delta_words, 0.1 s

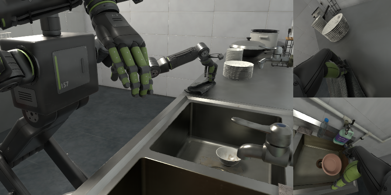R -37 140 460, 0 100 0, 61 0 -79, 96, tips 15 -12 123, 21 106 124, 4 106 125, -13 107 122, -28 104 102. L 384 395 1342, 4 100 6, -67 8 -74, 0, tips 15 -39 126, 21 -54 127, 6 -52 125, -13 -48 121, -28 -49 109. Camera 1248, 0 35 94, 100 1 0

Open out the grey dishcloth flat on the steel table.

R right 0 L left 6 up 5 away 9 tipaway 1 cw 9 tipright 3t506454473i498528486m499512493r500500500l500500500
